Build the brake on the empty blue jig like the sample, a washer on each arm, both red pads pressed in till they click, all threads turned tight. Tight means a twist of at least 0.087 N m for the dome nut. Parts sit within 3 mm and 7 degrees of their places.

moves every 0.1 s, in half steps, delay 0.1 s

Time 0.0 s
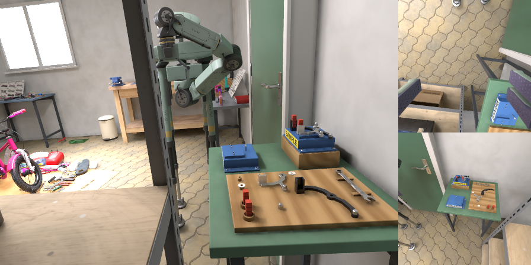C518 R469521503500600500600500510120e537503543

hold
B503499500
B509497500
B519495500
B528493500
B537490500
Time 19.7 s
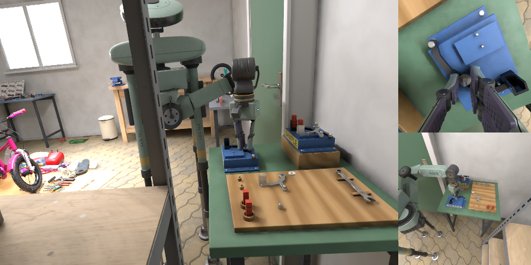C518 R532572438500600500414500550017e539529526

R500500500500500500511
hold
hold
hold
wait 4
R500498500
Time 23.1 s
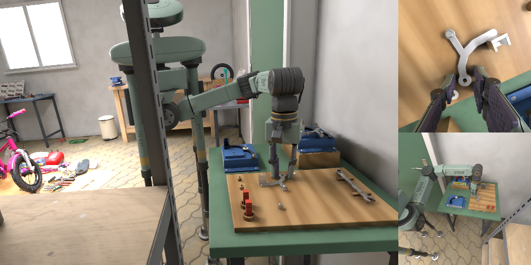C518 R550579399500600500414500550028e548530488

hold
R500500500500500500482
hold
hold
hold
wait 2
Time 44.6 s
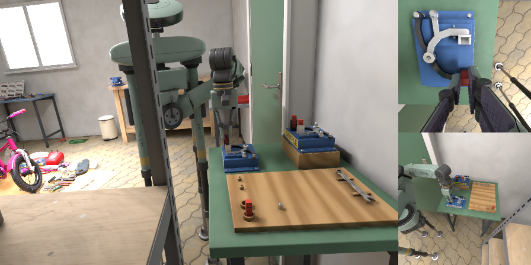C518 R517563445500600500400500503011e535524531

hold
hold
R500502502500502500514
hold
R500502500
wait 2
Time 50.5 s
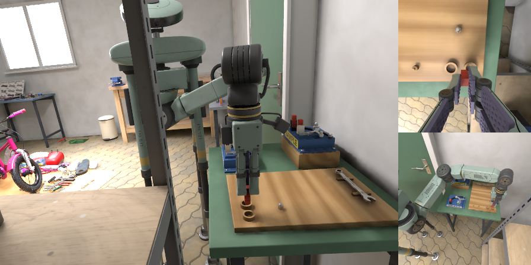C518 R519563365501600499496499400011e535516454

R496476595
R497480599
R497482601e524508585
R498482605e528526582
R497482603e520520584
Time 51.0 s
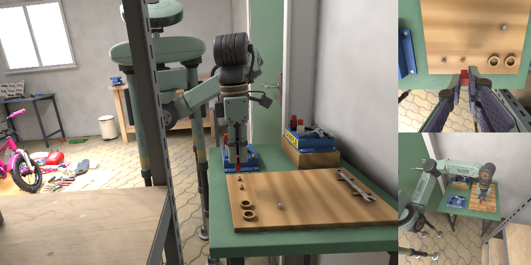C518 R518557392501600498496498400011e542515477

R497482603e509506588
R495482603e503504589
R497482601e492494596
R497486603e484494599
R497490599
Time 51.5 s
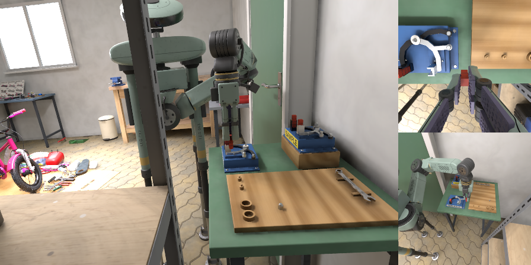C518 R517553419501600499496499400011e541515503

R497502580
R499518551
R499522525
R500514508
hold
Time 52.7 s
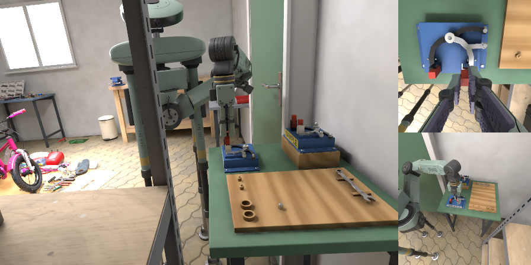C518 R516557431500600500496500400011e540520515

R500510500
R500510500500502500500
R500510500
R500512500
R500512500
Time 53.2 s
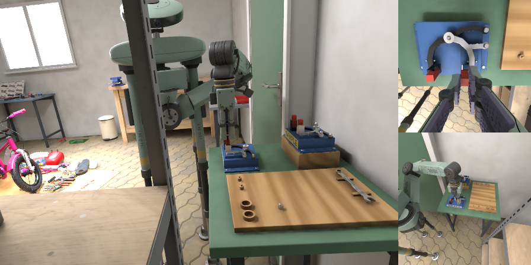C518 R516560431500600500495500400011e540521516

R500510500
R500510500
R500510500
R500510500
R500510500
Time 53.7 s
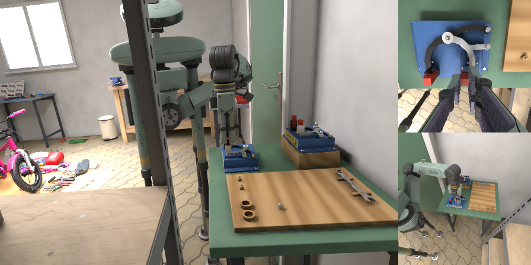C518 R516563431500600500496500400011e541523516

R500512500
R500512500
R500518500
R500522500
R500526500
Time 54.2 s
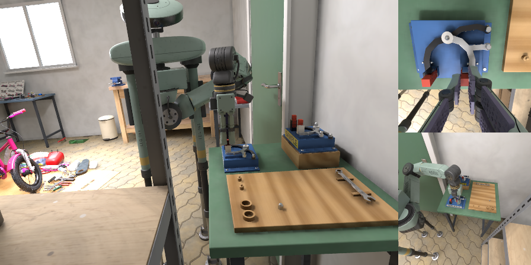C518 R516563431500600499496499400011e541523516

R500526500
hold
R500524500
R500520500
R500514500
R500510500
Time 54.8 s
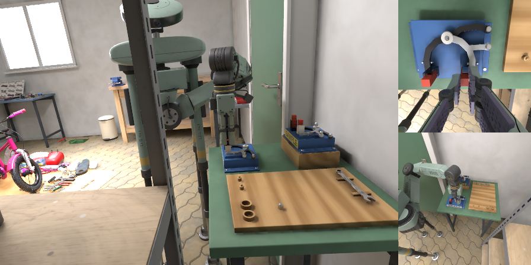C518 R516563431500600499496499400011e541523516

R500504500
R500502500
hold
hold
R500502500500500500514
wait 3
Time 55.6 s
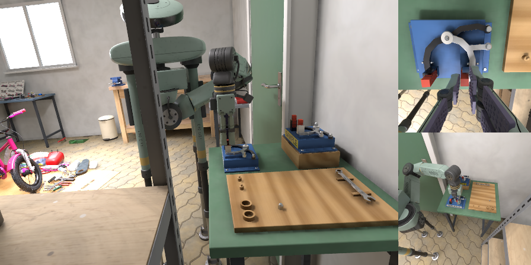C518 R516564431500600499496499400021e541523516

R500496500
R500476498
R503460487
R515464454
R526482421
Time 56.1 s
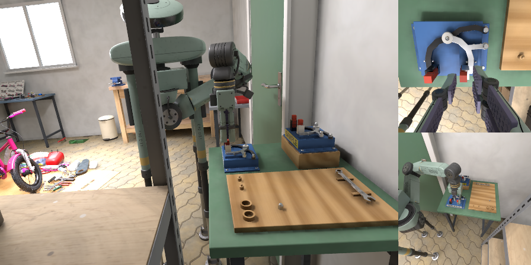C518 R517558429500600499496499400025e541519512

R532500399e516490404
R531512397500498500500
R533516395
R535518394
R533518395
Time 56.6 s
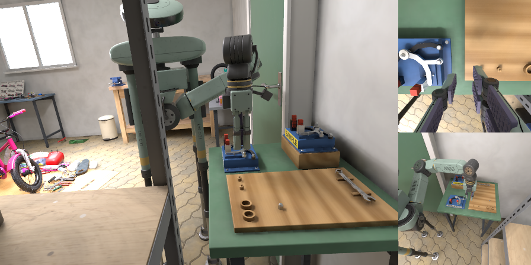C518 R525559403499600500496500400025e544518487

R534518392
R533516395
R533518395
R533526397498498498500
R530534410
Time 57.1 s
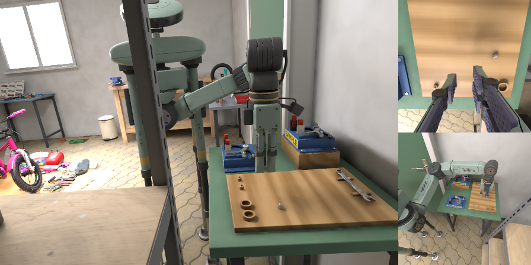C518 R534563375499600501497500400025e540520461

R520540441
R508540472
R504526491
hold
hold
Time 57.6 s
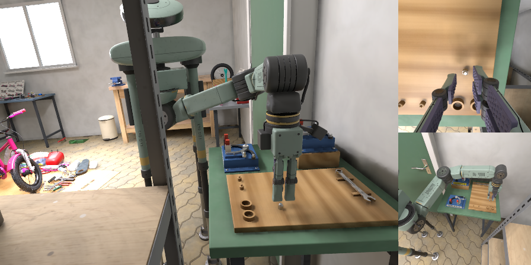C518 R538571364500600500497500400025e539525454

R500502502
R500512500500502500500
R500524500
R500528500500502500500
R500524502
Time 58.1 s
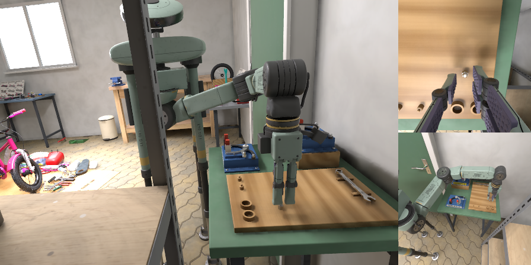C518 R538575364500600500496500400025e540526454

R500520500
R500518500
R500510500
hold
hold
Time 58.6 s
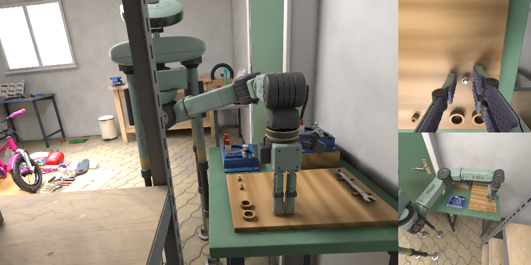C518 R538579364500600500496500400025e540528454

R500500500500500500475
hold
hold
hold
hold
hold
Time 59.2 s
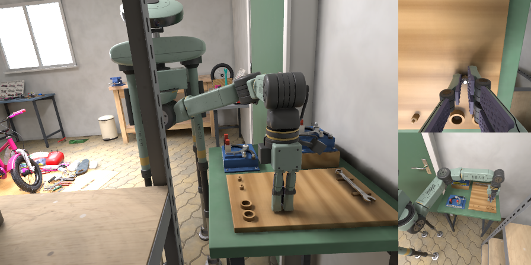C518 R538579364500600500496500400008e540528454

hold
hold
hold
hold
R500498500
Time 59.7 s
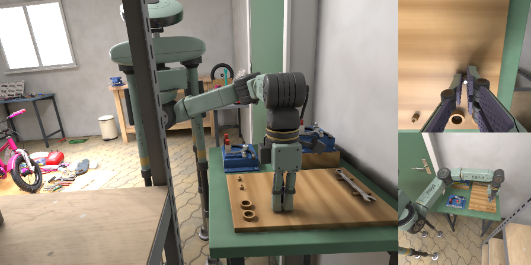C518 R538579364500600500496500400006e540528454

R500486500
R499474506
R496466529500492500500
R496464556500482500500e513482552
R494468579500472500500e518482576
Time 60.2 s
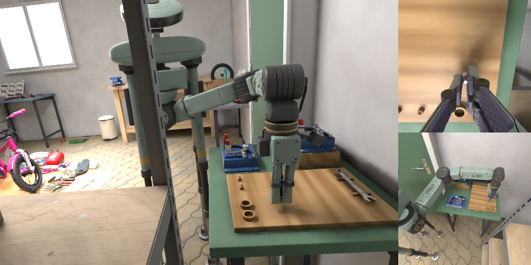C518 R537572371500600499502499400006e541524460

R493476593502462502500
R493482600502456502500
R493484602500450502500
R491484602500446502500
R491482602502446502500
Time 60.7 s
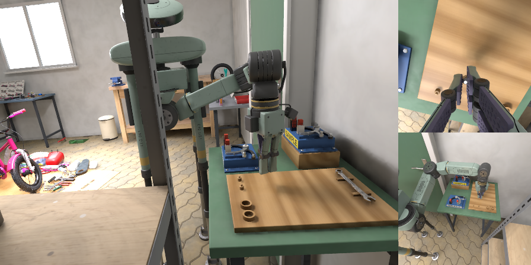C518 R535568393501600499537498407006e544518486

R491484602502446502500e494496595
R492484604502446502500e496514595
R493484602502448502500e487508595
R493484600500452502500
R492490598500458502500e473504594
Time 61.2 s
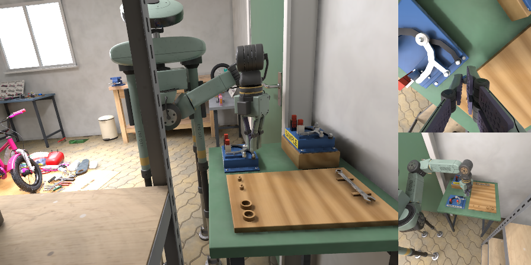C518 R533563420501600499576499435006e540517512

R493496591502464502500e475514585
R495512564502476502500
R498524537502484502500
R499520515
R501506504
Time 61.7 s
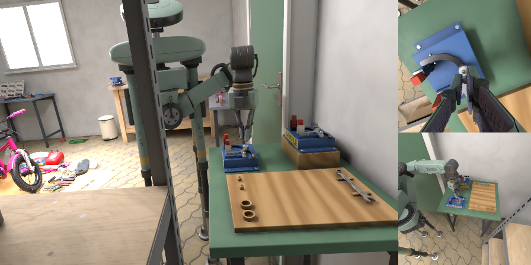C518 R532565438500600500590500455006e535520527

hold
hold
R500502500
R500504500
R500508500
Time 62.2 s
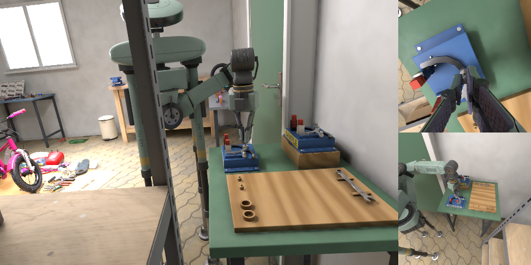C518 R532566438500600500590500455006e535520527

R500510500
R500510500
R500510500
R500508500
R500506500
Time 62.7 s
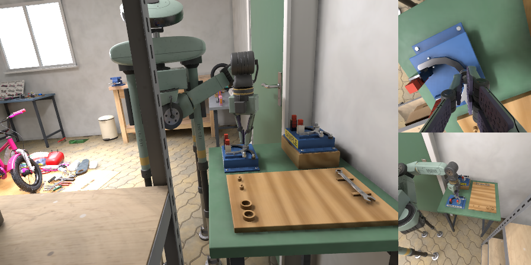C518 R532568438500600500590500455006e536521527

hold
hold
R500504500500544500500
R502504502500590500500e508522500
R502504502500610500500
R502504500500610500500e508518498
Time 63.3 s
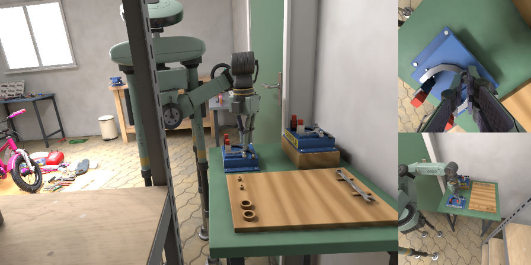C518 R532568438500600500556500417006e537525526

R502504500500610500500e504510499
R502504500500612500500e497496507
R502504500500610500500e500502502
R502504500500614500500e500502502
R502504500500612500500e498498502
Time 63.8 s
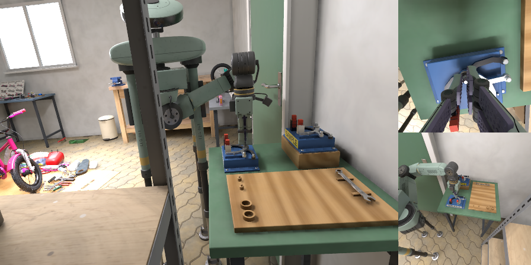C518 R532568438500600500459500409006e538526526

R502504500500612500500e502504500
R502504500500612500500e500498500
R502504500500614500500e502504500
R502504500500614500500e500500500
R500502500500610500500e504508499
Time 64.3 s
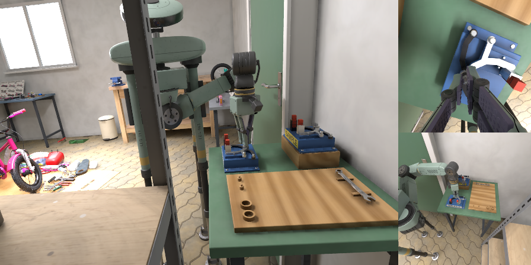C518 R532568438499600500401499486006e538526526

R500502500500612498500e502504500
R500502500500612500500e500498498
R500502500500612500500e500502500
R500502500500612500500e498496502
R500502500500612500500e500500500
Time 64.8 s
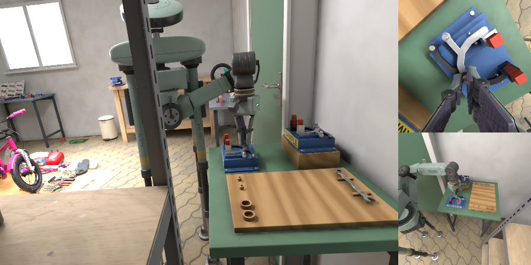C518 R532568437500600500436500577006e538526525

R500502500500614500500e500498498
R500502500500612500500e498496500
R500502500500610500500e502504500
R500502500500610500500e502504500
R500502500500612500500e503508497
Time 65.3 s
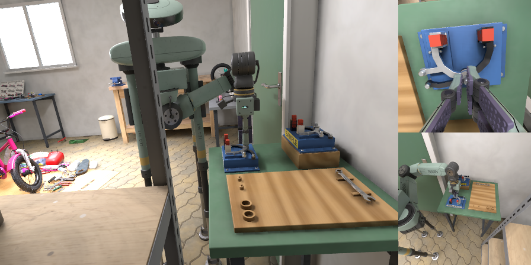C518 R532568437500600500534500594006e538526525

R500502500500608500500e498498502
R500502502500612500500e503510497
R500502502500612498500
R500502502500602500500e518546490
R500502500500564500500
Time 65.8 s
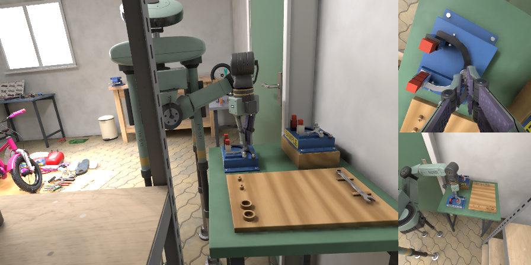C518 R532568438500600500597500524006e541532524

R500502500500526500500
hold
hold
R502502500500498500512
hold
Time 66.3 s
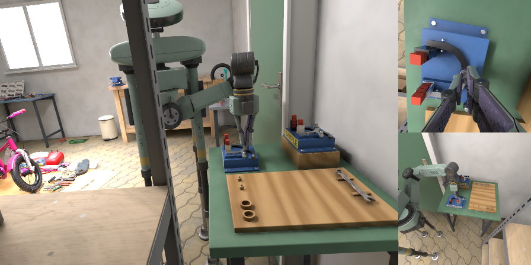C518 R532568438500600500599500513006e541533524

hold
R500500500
hold
hold
R500500500500494500500
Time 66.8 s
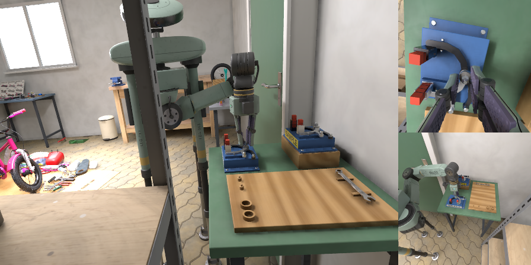C518 R532568438500600500599500513018e541533524

R500500500500456500500
R500500500500414500500e482458512
R500500500500394500500
R502500498500392500500
R502498498500392500500e475446509
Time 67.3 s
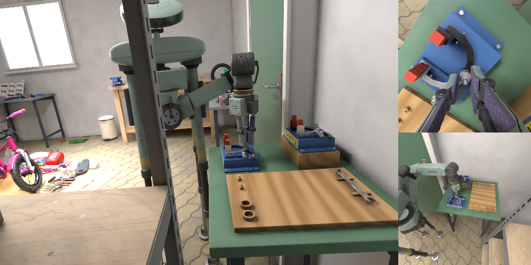C518 R532568437500600500567500574018e537524526

R502500500500388500500e485468507
R500500502500390500500e495490503
R500500500498392500500e500504502
R502500500500390500500e500502502
R502500502500392500500e498498502
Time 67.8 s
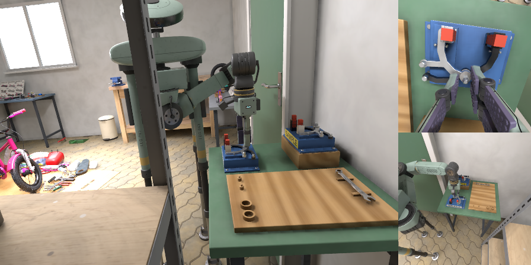C518 R532568437500600500471500596018e535520527

R500500502500392500500e500504502
R500500502500392500500e500502502
R500500500500392502500e500502502
R500500500500388500500e500502502
R500500502500390500500e497498503
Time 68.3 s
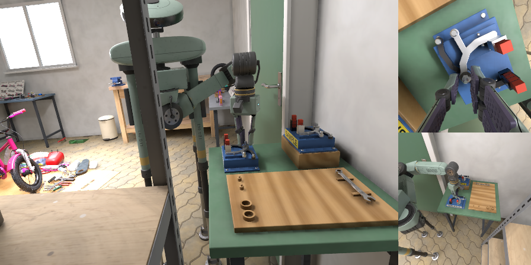C518 R532568438500600500402500517018e535520527

R500500502500392500500e500502502
R500500502500392500500e498498502
R498500500500392500500e498498502
R498500500500390500500e500502502
R498500500500390500500e498498502
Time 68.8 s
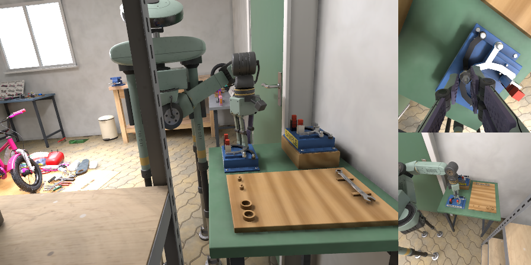C518 R532568438500600500425500433018e535520528

R500500500500392500500e500502500
R498500500500390500500e504510499
R498500500500390500500e502504500
R498500500500390500500e502504500
R500498498500390500500e500498500
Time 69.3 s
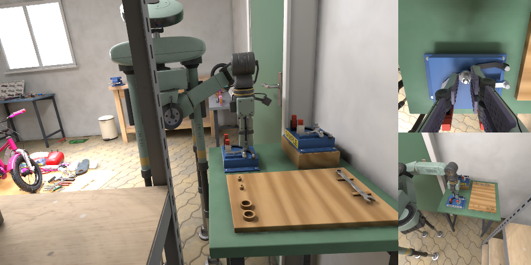C518 R532568438500600500517500401018e535520528

R500500498500400500500e502502500
R500500500500434500500
R500500500
R500500500500496500500
hold
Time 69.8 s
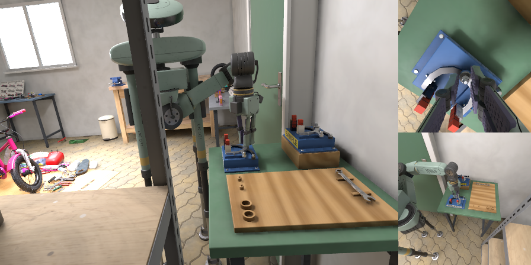C518 R532568438500600500561500421018e535520528

R500500500500500500482
hold
hold
hold
hold
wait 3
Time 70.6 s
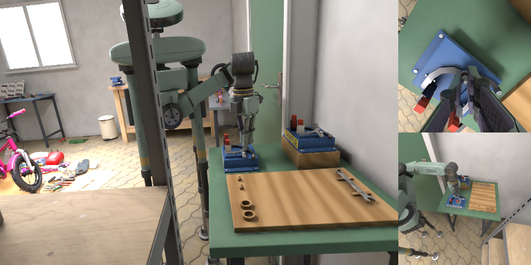C518 R532568438500600500561500421008e535520528

hold
hold
R500500500500508500500
R500500500500544500500
R502500500500584500500
